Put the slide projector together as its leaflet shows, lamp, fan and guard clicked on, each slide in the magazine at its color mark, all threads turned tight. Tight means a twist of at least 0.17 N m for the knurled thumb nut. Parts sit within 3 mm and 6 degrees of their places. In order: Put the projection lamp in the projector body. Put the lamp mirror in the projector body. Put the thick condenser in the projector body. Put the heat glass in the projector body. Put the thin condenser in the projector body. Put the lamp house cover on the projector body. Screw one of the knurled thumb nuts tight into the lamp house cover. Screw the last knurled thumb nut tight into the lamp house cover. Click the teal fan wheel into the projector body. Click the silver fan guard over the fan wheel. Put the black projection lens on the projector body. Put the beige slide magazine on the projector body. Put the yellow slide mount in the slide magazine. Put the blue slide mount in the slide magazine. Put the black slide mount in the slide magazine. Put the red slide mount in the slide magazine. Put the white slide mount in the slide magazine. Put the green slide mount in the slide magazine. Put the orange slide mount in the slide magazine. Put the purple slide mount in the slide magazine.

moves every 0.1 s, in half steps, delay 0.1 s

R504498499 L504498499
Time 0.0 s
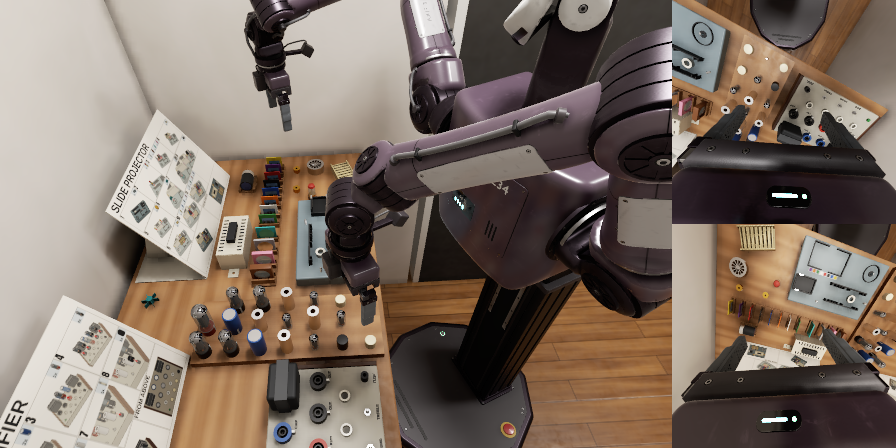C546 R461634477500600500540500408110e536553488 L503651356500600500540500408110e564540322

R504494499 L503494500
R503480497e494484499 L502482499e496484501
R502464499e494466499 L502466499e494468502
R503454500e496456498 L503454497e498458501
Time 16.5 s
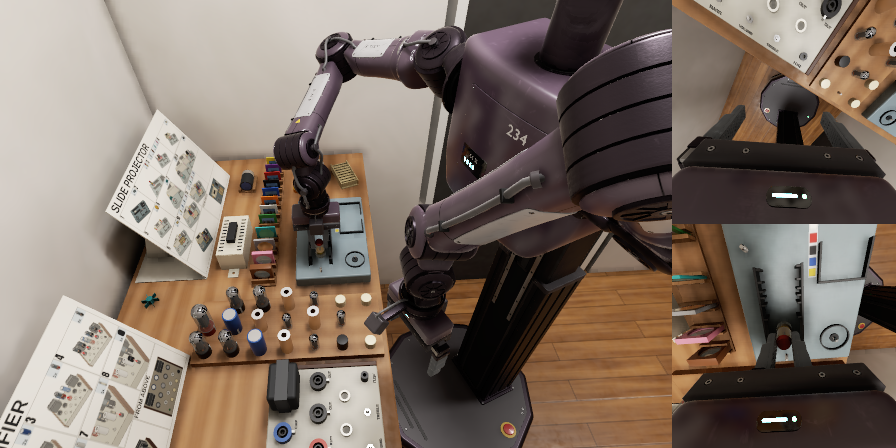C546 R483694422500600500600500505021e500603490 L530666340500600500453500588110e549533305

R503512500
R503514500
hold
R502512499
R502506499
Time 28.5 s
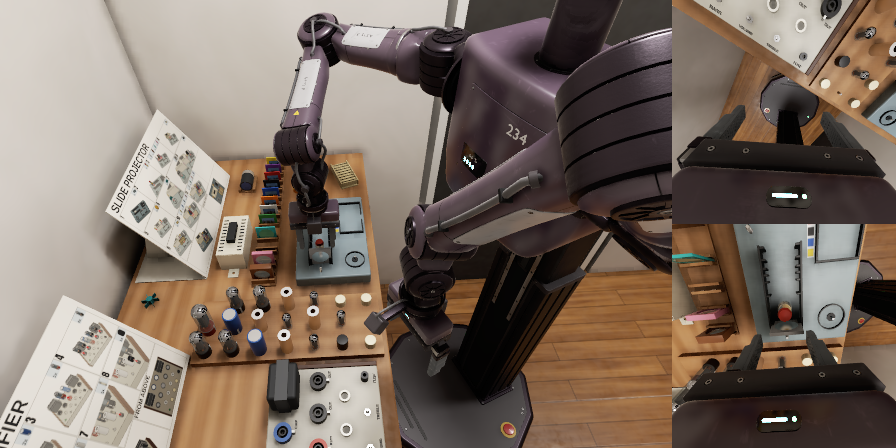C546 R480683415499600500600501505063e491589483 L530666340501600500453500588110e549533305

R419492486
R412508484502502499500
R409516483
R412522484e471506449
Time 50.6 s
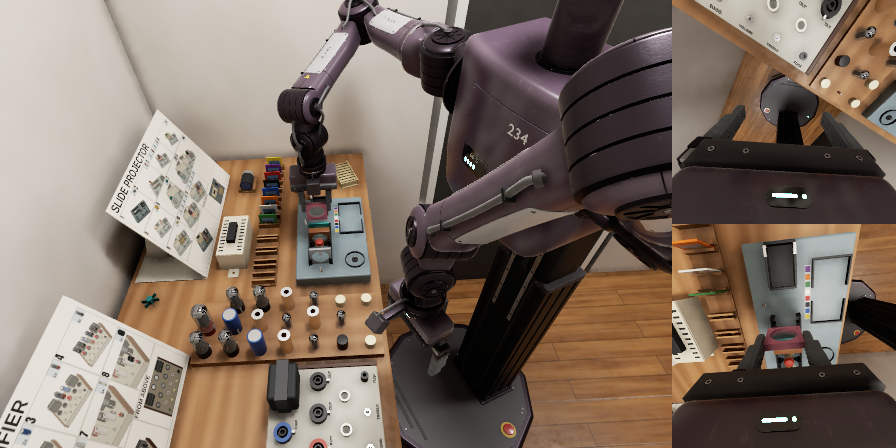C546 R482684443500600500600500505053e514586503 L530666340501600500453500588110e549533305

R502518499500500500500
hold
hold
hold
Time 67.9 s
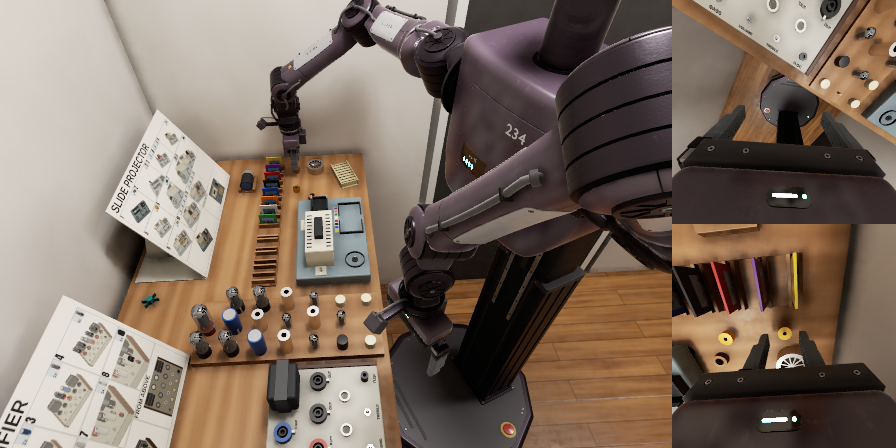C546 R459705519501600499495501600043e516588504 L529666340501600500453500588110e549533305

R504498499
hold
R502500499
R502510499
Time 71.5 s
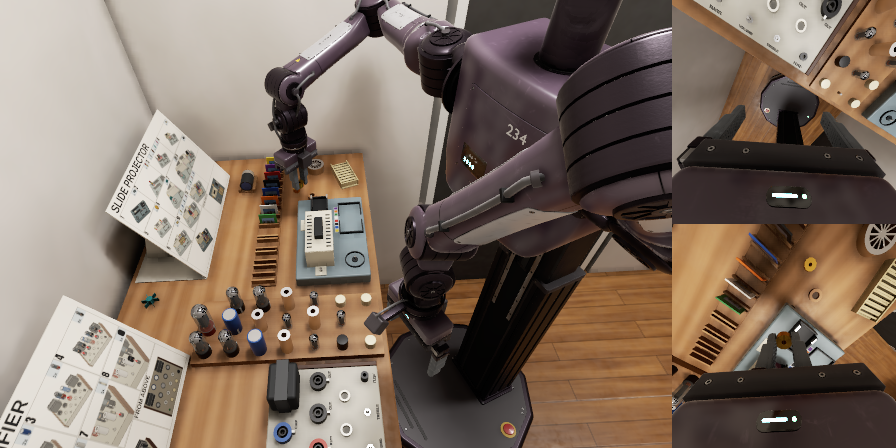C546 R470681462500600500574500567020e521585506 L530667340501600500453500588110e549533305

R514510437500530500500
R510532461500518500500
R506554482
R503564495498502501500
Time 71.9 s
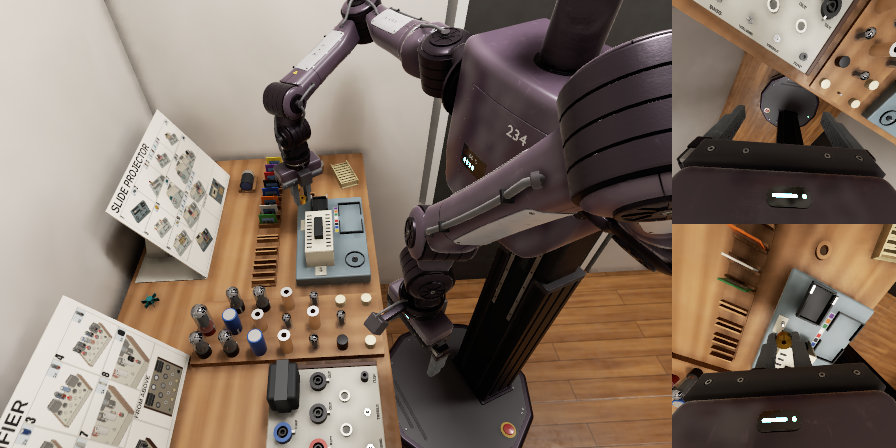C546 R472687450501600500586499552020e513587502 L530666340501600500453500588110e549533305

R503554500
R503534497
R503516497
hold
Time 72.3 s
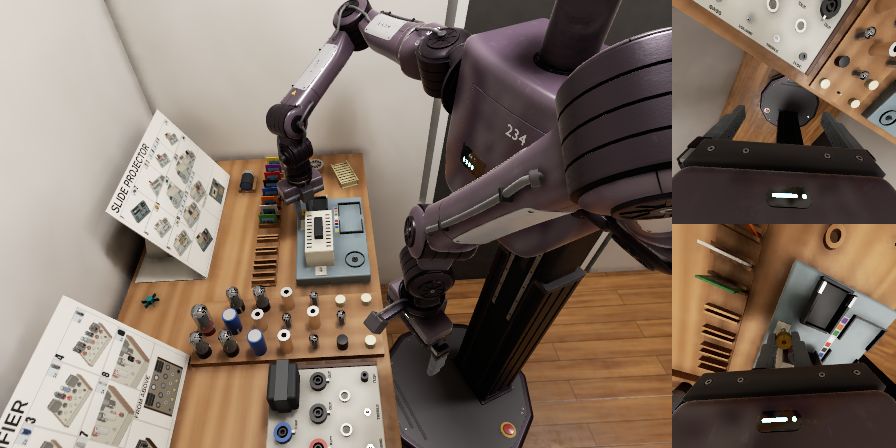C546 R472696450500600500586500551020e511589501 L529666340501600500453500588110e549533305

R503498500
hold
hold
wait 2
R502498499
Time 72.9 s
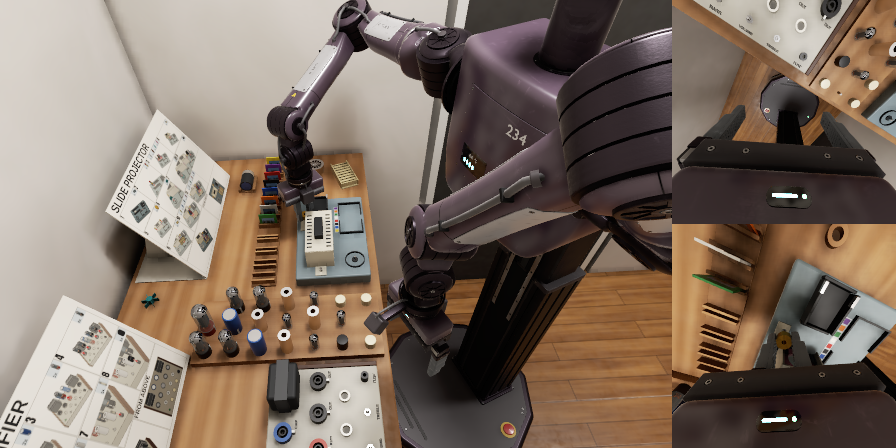C546 R472696450500600500586500551020e511589501 L530666340501600500453500588110e549533305

R502502499
R502504499
R503506500
R503506500
R503508500
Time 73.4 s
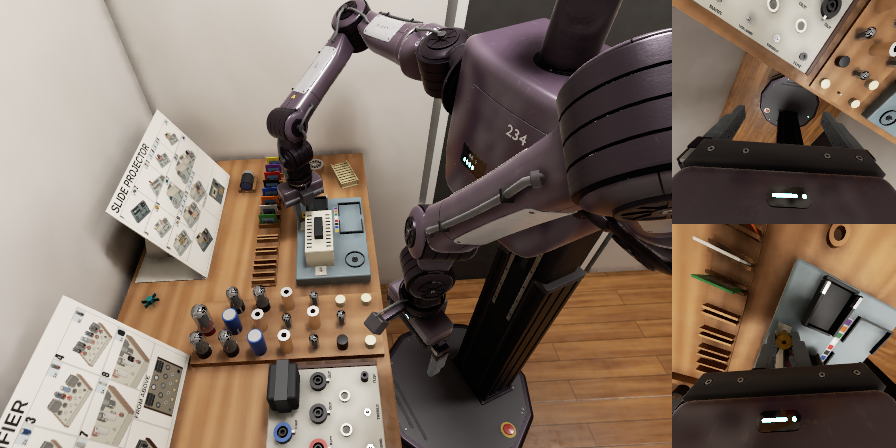C546 R472697450500600500586500551020e510589500 L530666340501600500453500588110e549533305

R502508499
R502506499
R503506500
R503504500
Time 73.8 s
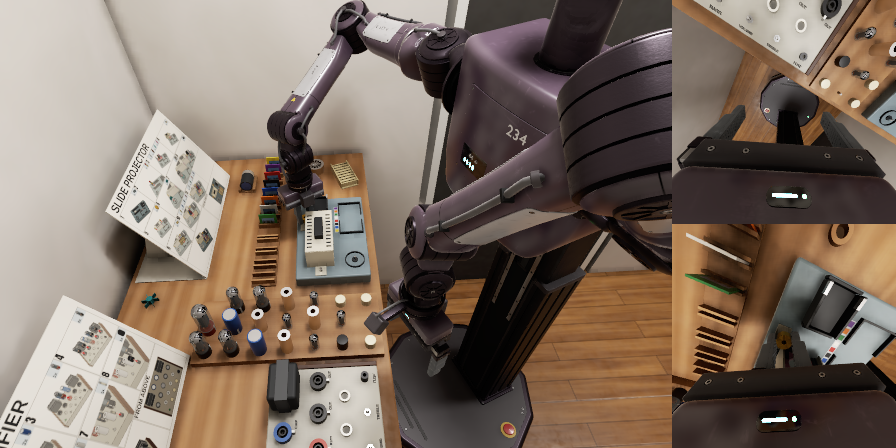C546 R472699450500600500586500551020e510590500 L530666340501600500453500588110e549533305

hold
hold
R502498499
hold
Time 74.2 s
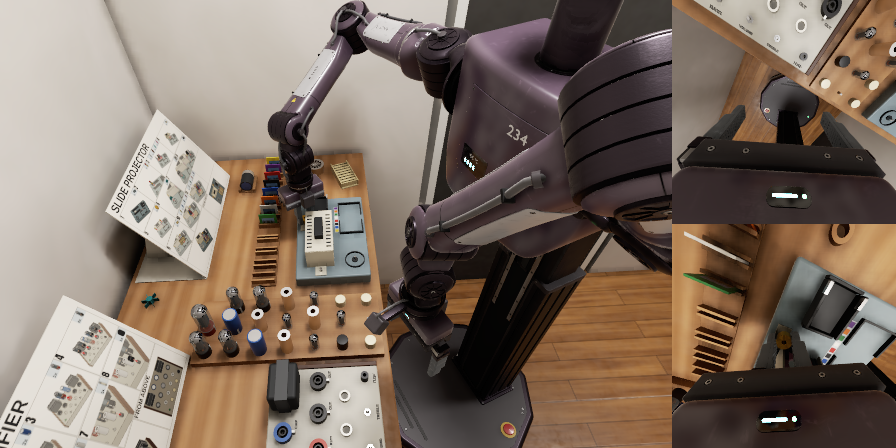C546 R472699450500600500586500551020e510590500 L530666340501600500453500588110e549533305

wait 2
R502498499500500500510
R502498499500500500504
hold
R508502494
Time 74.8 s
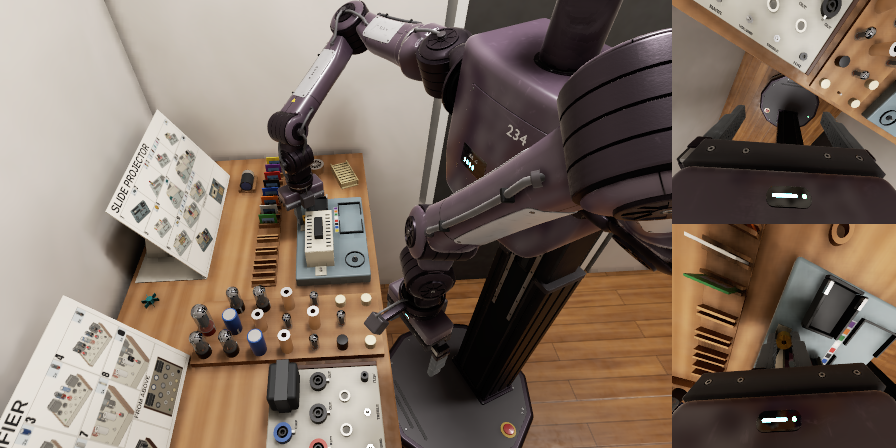C546 R472699450500600500586500551026e510590500 L530666340501600500453500588110e549533305

R515504490
R508502504
R492500522
R485500523
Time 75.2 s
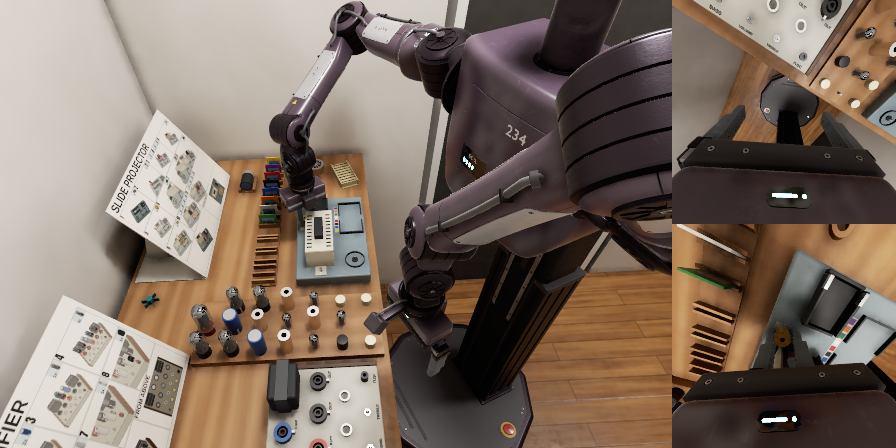C546 R472700451500600500586500552025e510590500 L530666340501600500453500588110e549533305

R489498509
R502498483
R515498467
R520496474
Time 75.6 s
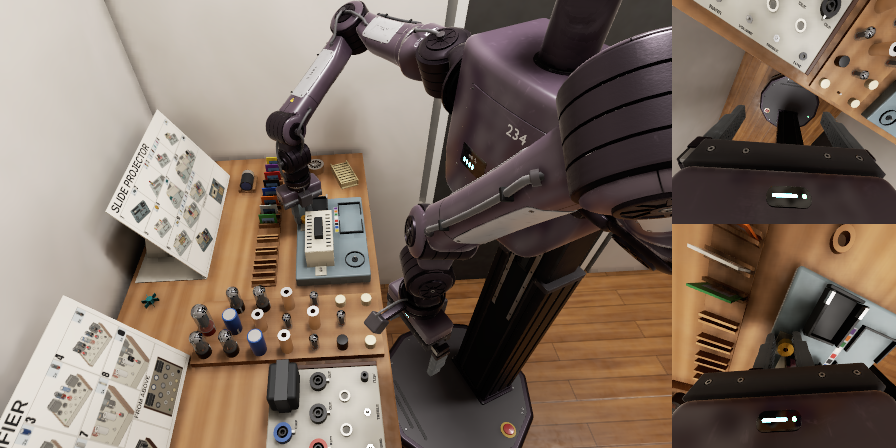C546 R471701450500600500586500551025e509591499 L530666341501600500453500588110e549533305

R515496490
R503498513
R488500530
R485498525
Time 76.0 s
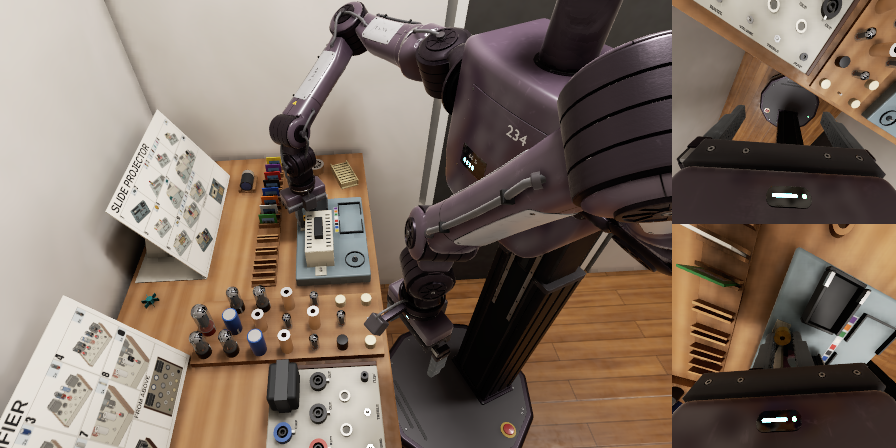C546 R472700450500600500586500552025e510590500 L530666340501600500453500588110e549533305

R489498509
R502498483
R516498466
R520498474
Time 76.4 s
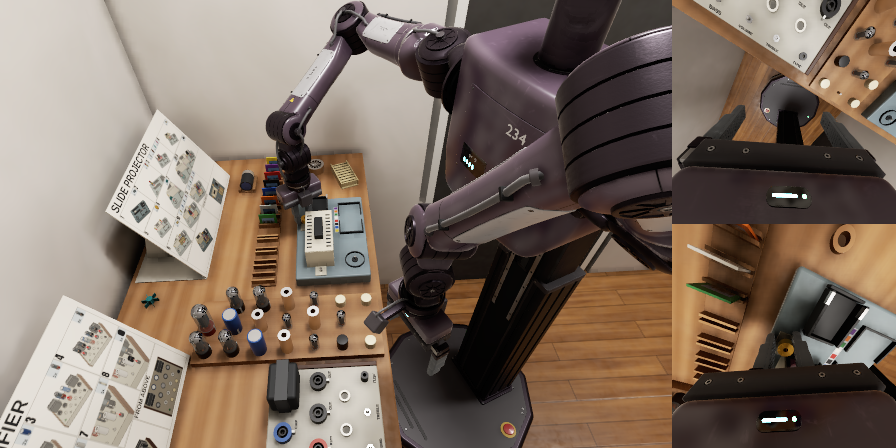C546 R471700450500600500586500551025e509591499 L529666340501600500453500588110e549533305

R515498490
R504498515
R490498532
R485498525
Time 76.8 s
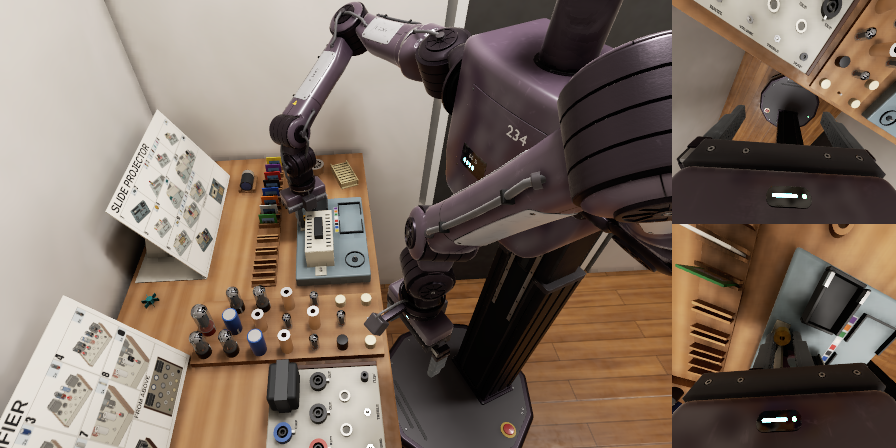C546 R472700451500600499586500552025e510590500 L530666340501600500453500588110e549533305

R489498506
R501498482
R516498469
R520498474
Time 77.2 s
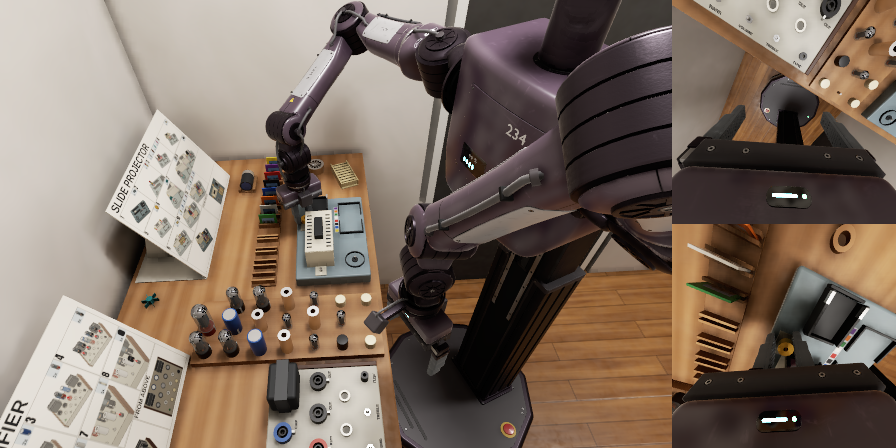C546 R471700451500600500586500551025e509591499 L530666341501600500453500588110e549533305

R515498490
R504498515
R491498530
R485498525
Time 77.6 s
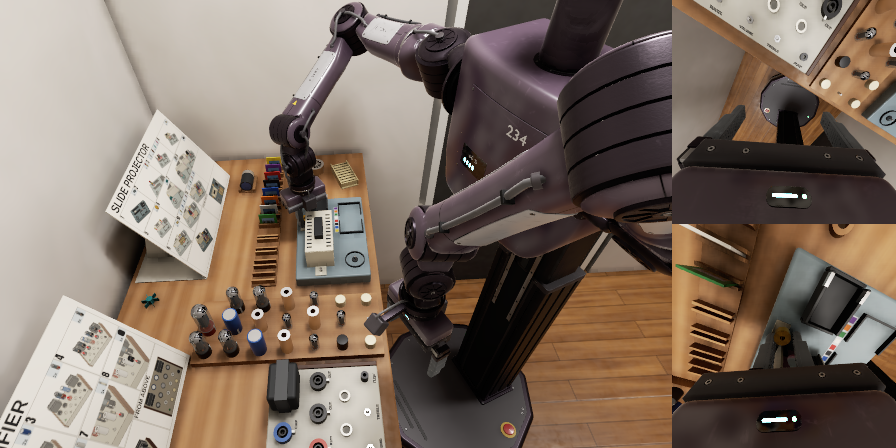C546 R472700450500600500586500552025e510590500 L530667340501600500453500588110e549533305

R488498507
R501498482
R515498467
R520498474
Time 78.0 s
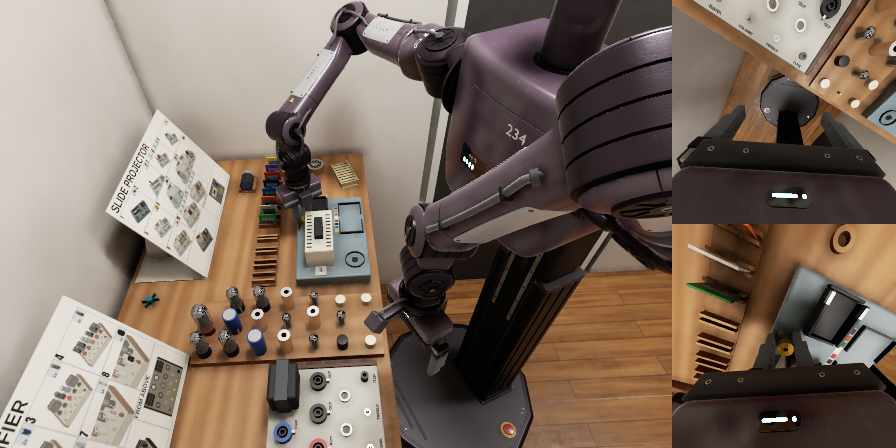C546 R472700450500600500586500551025e509591499 L530666341501600500453500588110e549533305

R515498490
R504498515
R491498530
R486498524
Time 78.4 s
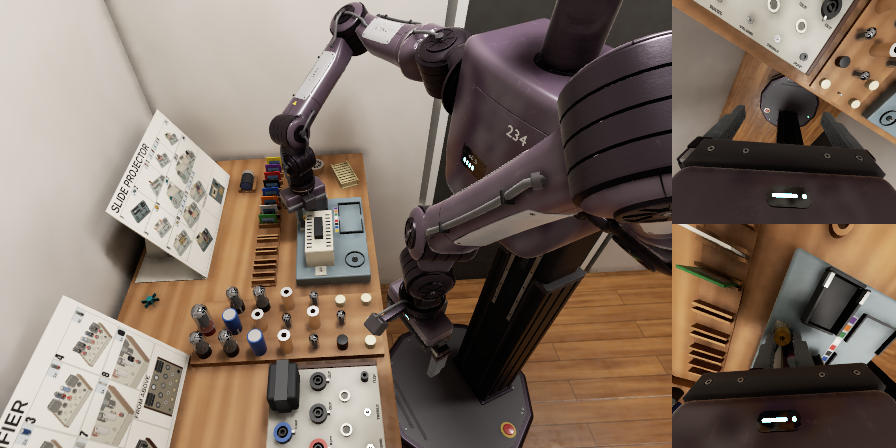C546 R472700450500600500586500552025e510590500 L530666340501600500453500588110e549533305

R489498506
R501498482
R515498467
R520498474
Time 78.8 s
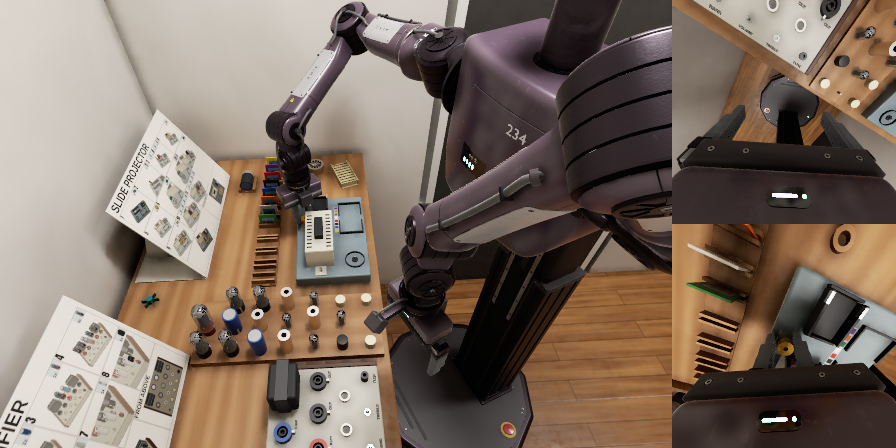C546 R472700450500600500586500551025e509591499 L530666340501600500453500588110e549533305

R515498490
R504498515
R491498530
R486500524
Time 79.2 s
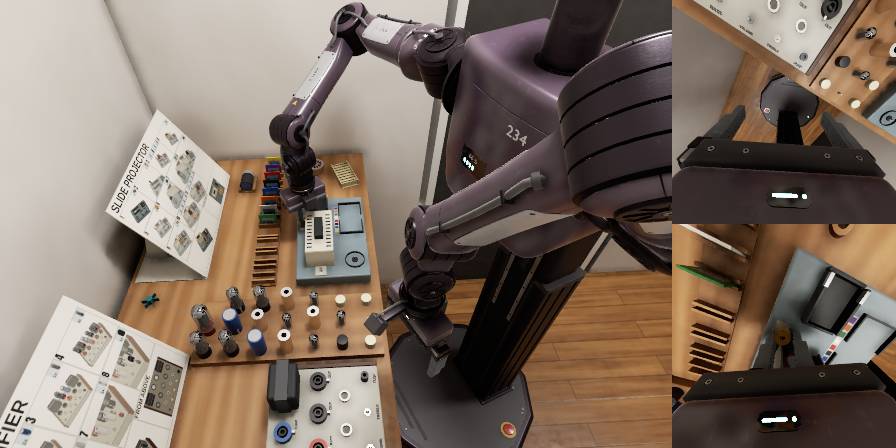C546 R472700450500600500586500552025e510590500 L530667340501600500453500588110e549533305

R488500507
R502498483
R515496467
R520496474
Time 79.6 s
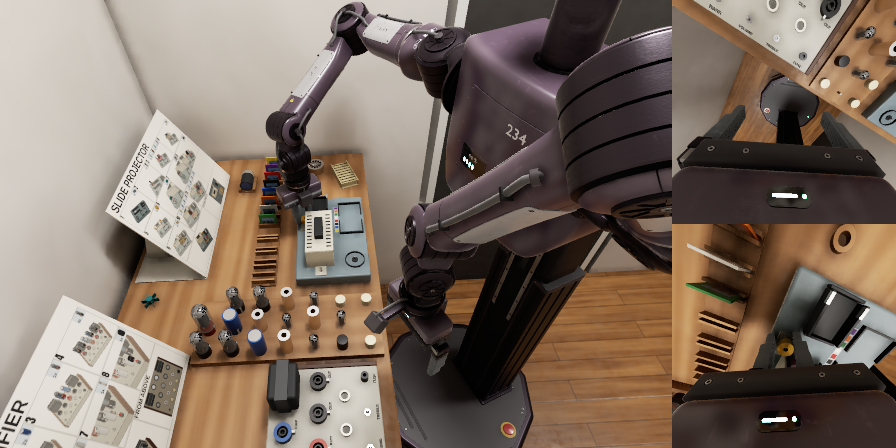C546 R472701450500600500586500551025e509591500 L530666340501600500453500588110e549533305

R515496490
R503498516
R490500532
R486500524
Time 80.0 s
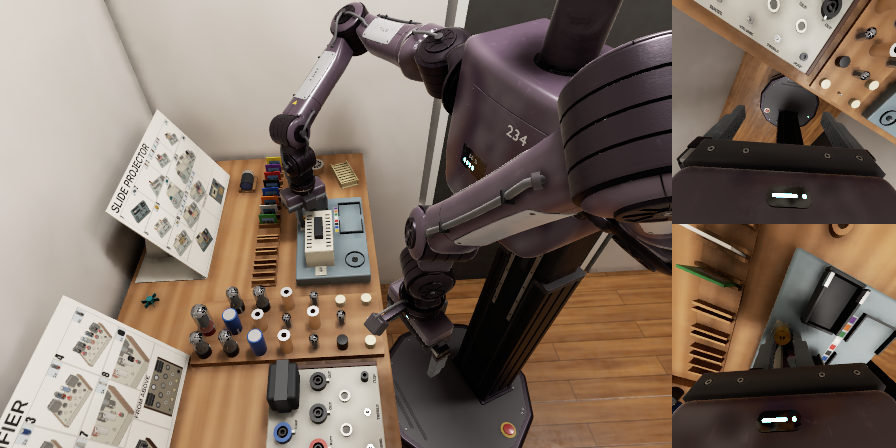C546 R472700450500600500586500552025e510590500 L530666340501600500453500588110e549533305

R489500506
R502498483
R516496469
R520496474
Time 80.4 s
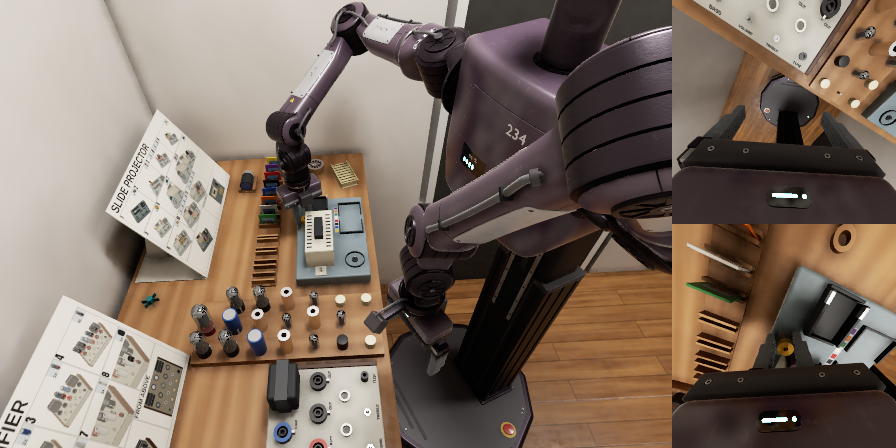C546 R471700451500600500586500551025e509591500 L529666340501600500453500588110e549533305

R515498490
R504498515
R491498530
R486500524
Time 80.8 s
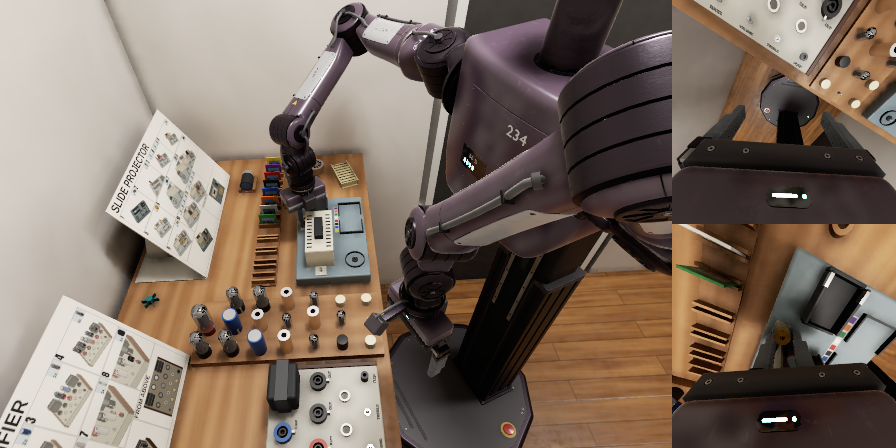C546 R472700451500600499586500552025e510590500 L530666340501600500453500588110e549533305

R489500509
R500498484e484502490
R515496467e483502488
R520496474
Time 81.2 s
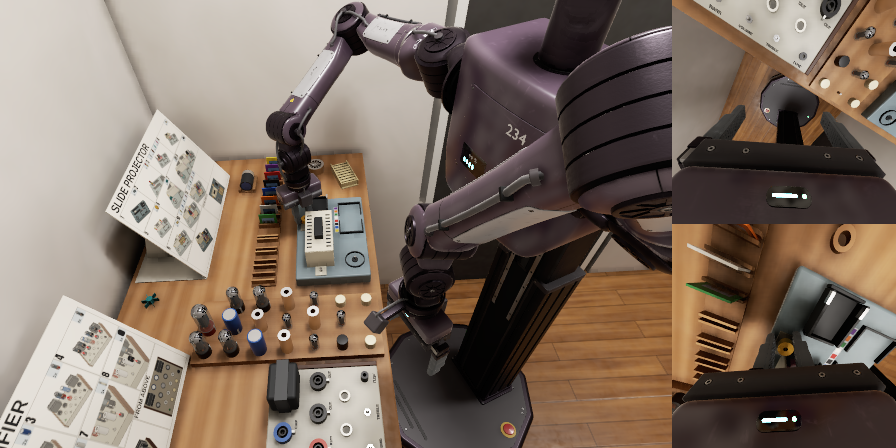C546 R471700451500600500586500551025e509590499 L530666340501600500453500588110e549533305

R517496489
R504498515
R488500530
R485500525
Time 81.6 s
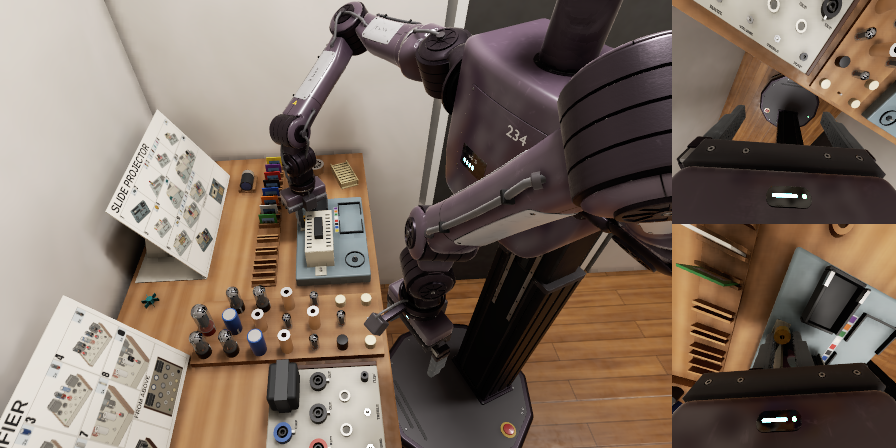C546 R472700450500600500586500552025e510590500 L530666340501600500453500588110e549533305

R489498509
R502498483
R515498467
R520496474
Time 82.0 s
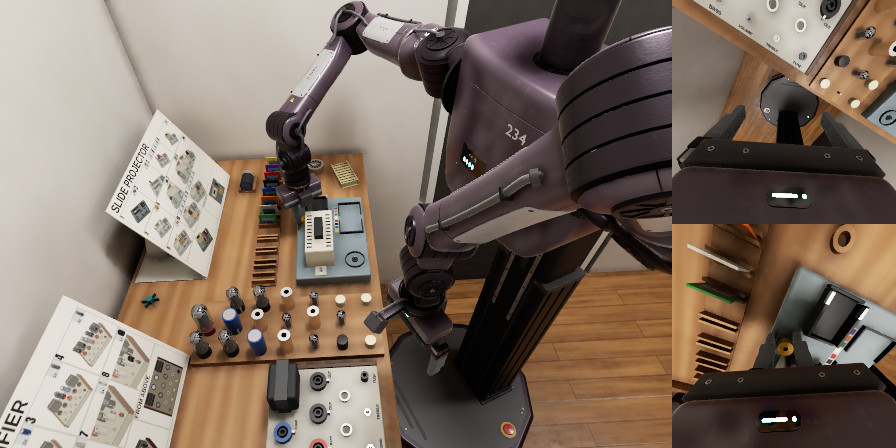C546 R472701450500600500586500551025e509591499 L529666340501600500453500588110e549533305

R515496490
R504498515
R490500532
R485500525
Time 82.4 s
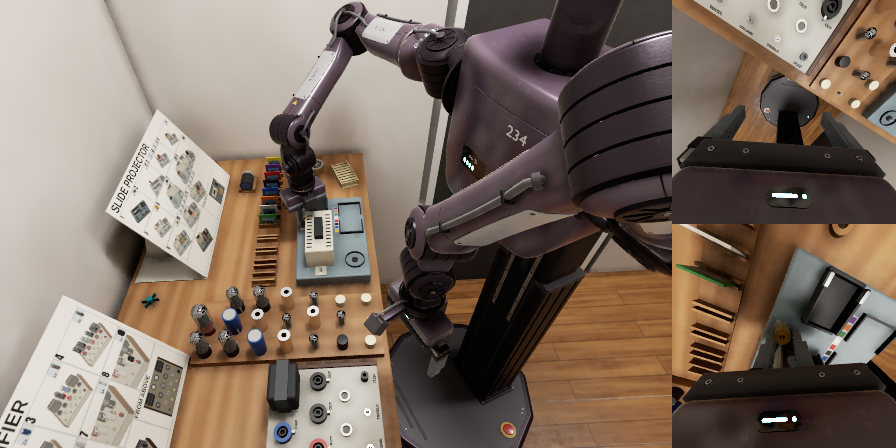C546 R472700450500600500586500552025e510590500 L530666340501600500453500588110e549533305

R489500509
R493498495
hold
hold
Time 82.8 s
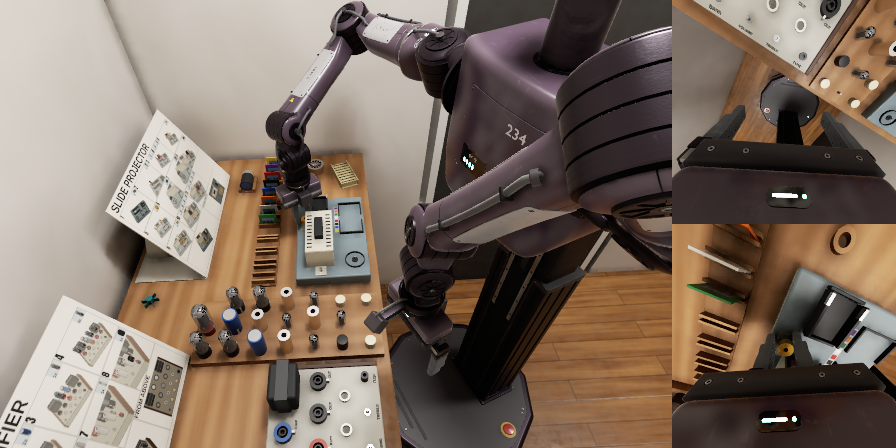C546 R470701452500600500586500551025e510590500 L530666340501600500453500588110e549533305

hold
R511496481
R519498466
R520498476
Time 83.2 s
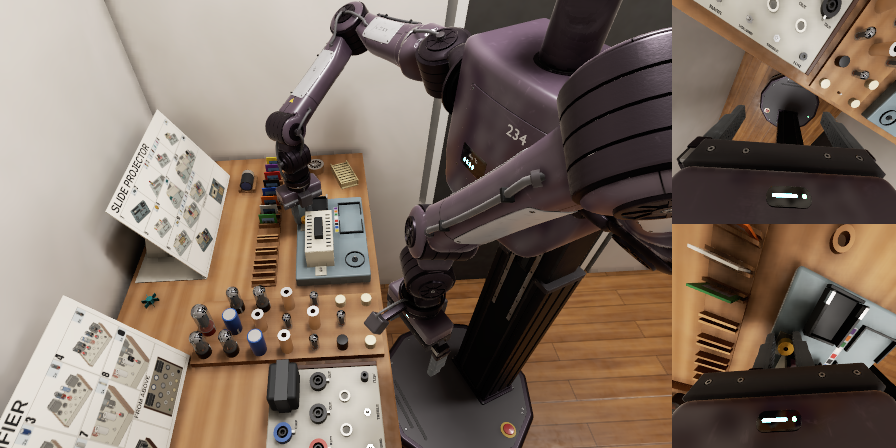C546 R472700449500600500586500551025e509591499 L530666340501600500453500588110e549533305

R513498494
R502498519
R488498530
R485498523
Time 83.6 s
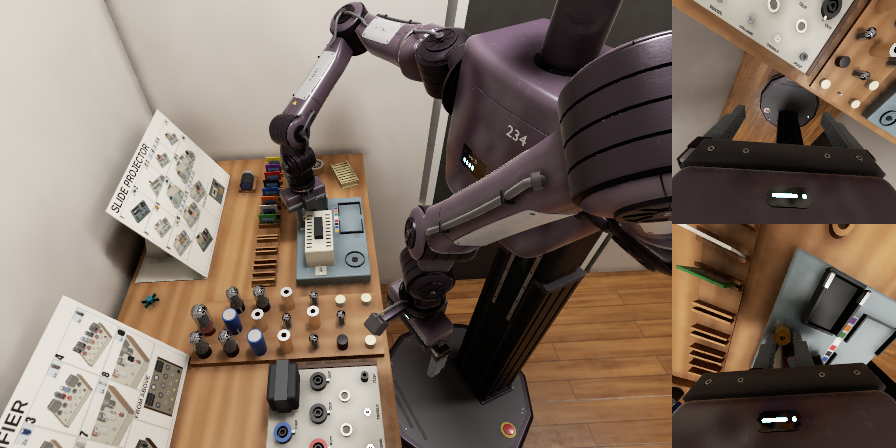C546 R471700451500600500586500552024e510590500 L529666340501600500453500588110e549533305

R491498502
R504498479
R516498469
R520498476
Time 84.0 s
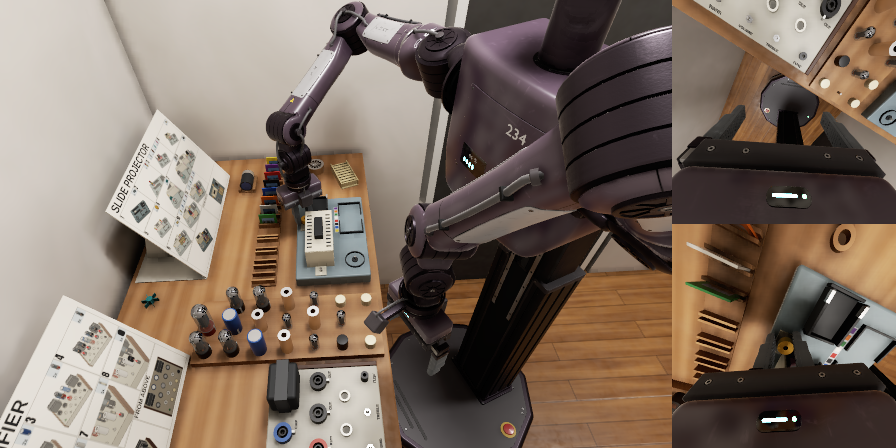C546 R471700450500600500586500551025e509591499 L530666340501600500453500588110e549533305

R513496494
R499498518
R488498530
R486498521
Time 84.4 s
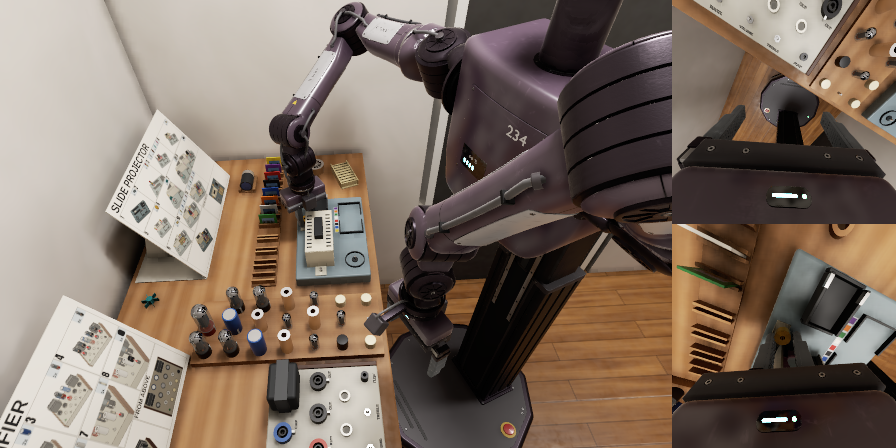C546 R472700450500600500586500552025e510590500 L530666340501600500453500588110e549533305

R491498502
R504498479
R518498468
R521498475
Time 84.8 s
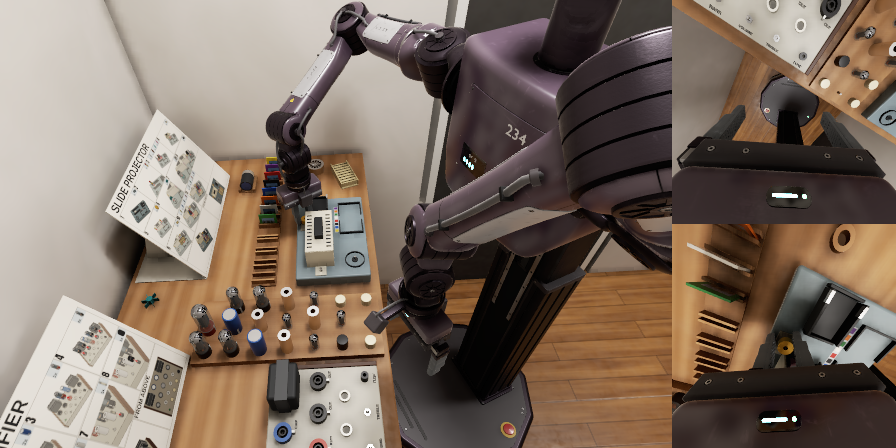C546 R471700450500600500586500551025e509591499 L530666340501600500453500588110e549533305

R515498493
R501498520
R487498531
R485500523
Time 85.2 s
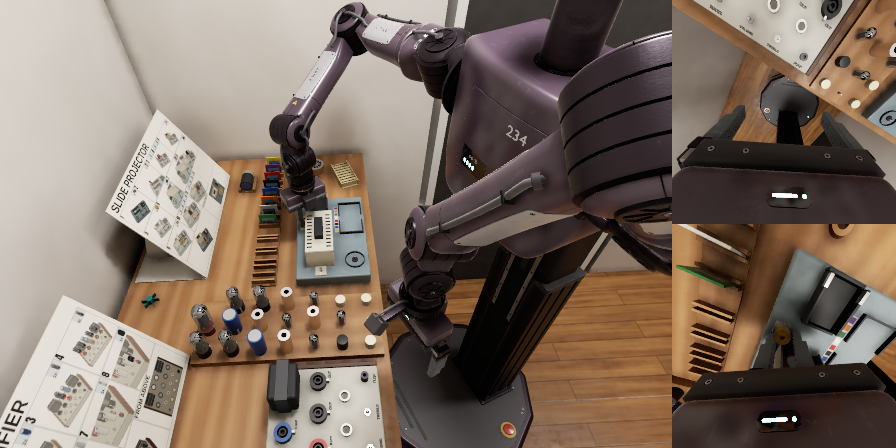C546 R471700451500600500586500552024e510590500 L530666340501600500453500588110e549533305

R491500502
R505498478
R518496468
R520496476
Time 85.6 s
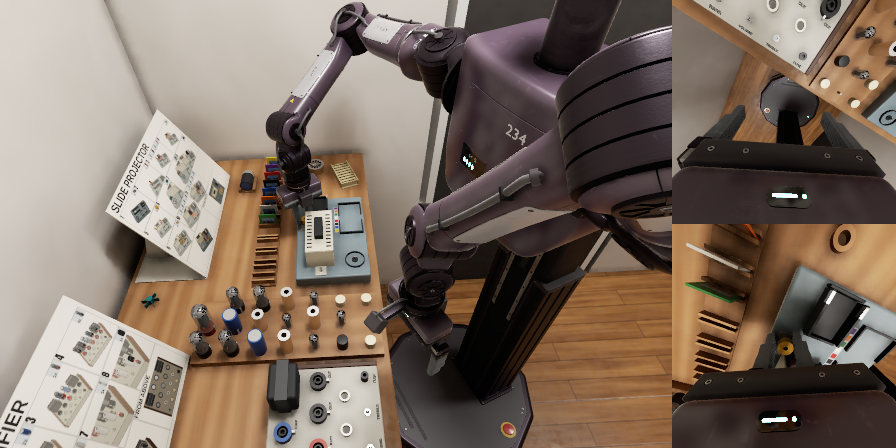C546 R472700449500600500586500551024e509591500 L529666340501600500453500588110e549533305

R513498494
R499498518
R488498530
R486498521
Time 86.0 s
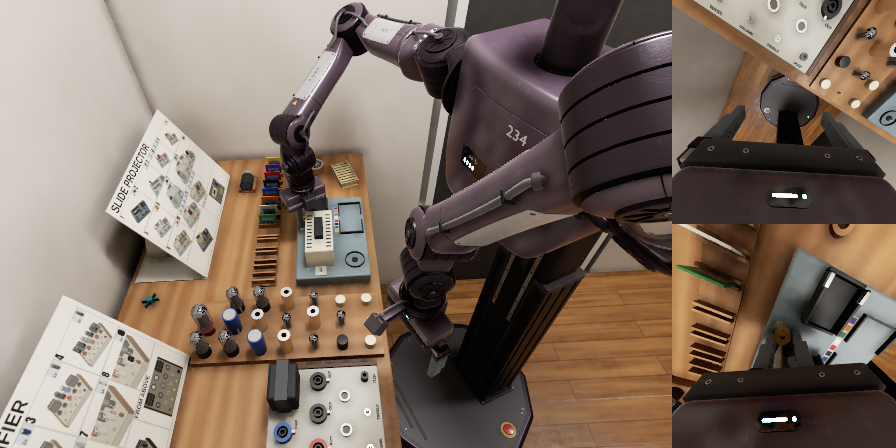C546 R472700450500600500586500552025e510590500 L530666340501600500453500588110e549533305

R490498503
R504498479
R518498468
R520498476
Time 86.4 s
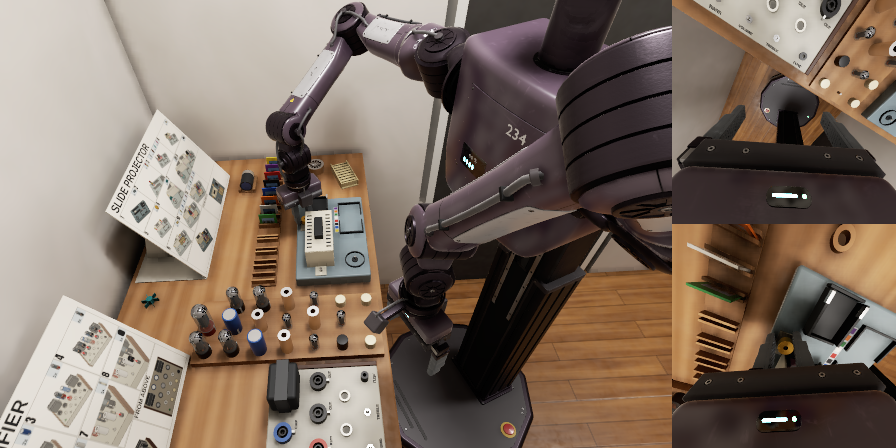C546 R472700449500600500586500551025e509591500 L530666340501600500453500588110e549533305

R513498494
R501498520
R488498530
R486498521
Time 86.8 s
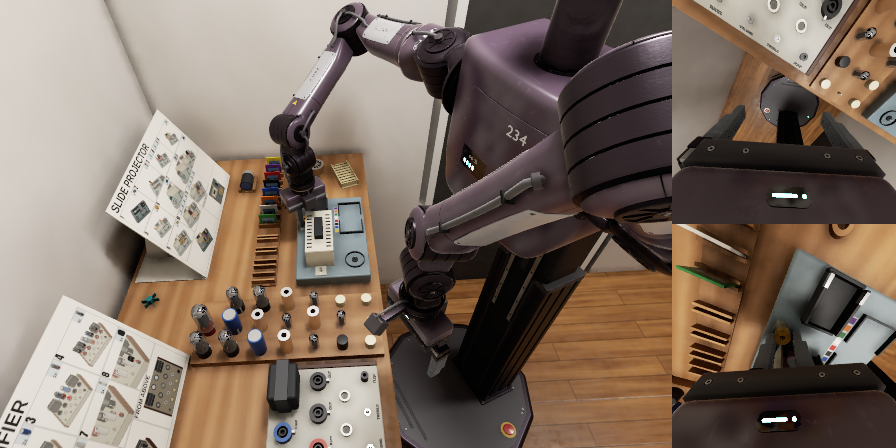C546 R472700450500600500586500552025e510590500 L530666340501600500453500588110e549533305

R491498502
R504498479e482504487
R518498468e484500490
R520498476
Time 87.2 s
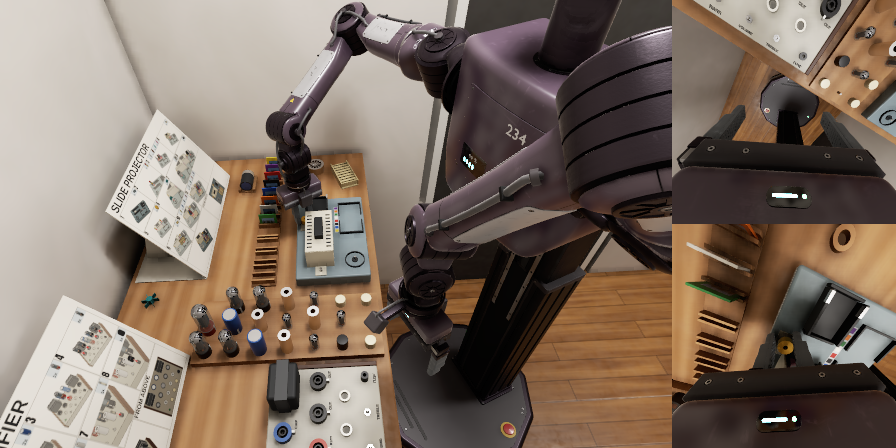C546 R471700450500600500586500551025e509590499 L530666340501600500453500588110e549533305

R513498494
R501498520
R488498530
R486498521
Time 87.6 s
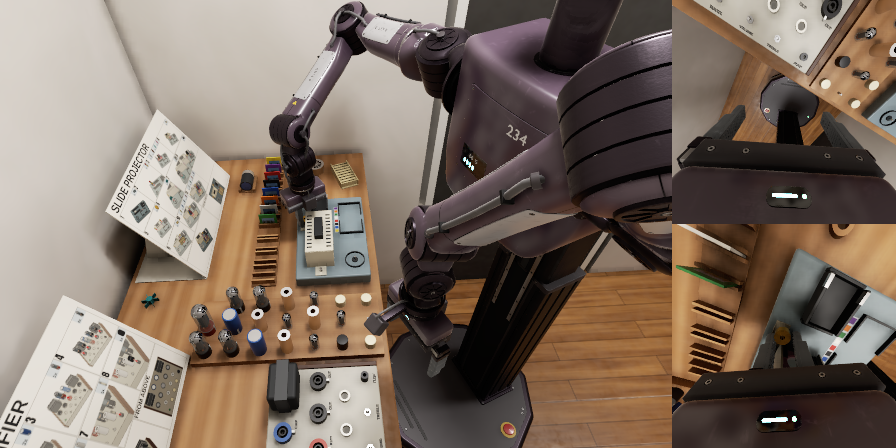C546 R472700450500600500586500552025e510590500 L530666340501600500453500588110e549533305

R491498502
R504498479
R516498469
R520498476
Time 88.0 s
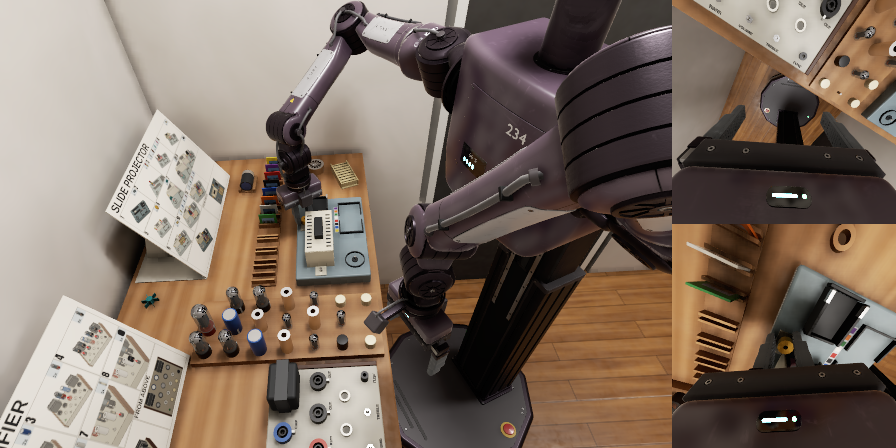C546 R471700450500600500586500551025e509590499 L530666340501600500453500588110e549533305

R513496494
R499498518
R488498530
R486498521
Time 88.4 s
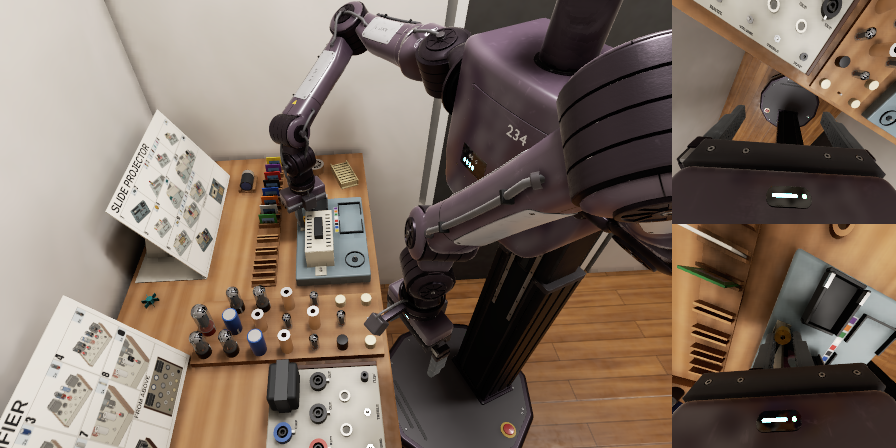C546 R472700450500600500586500552024e510590500 L530666340501600500453500588110e549533305

R491498502
R504498479
R518498468
R520498476
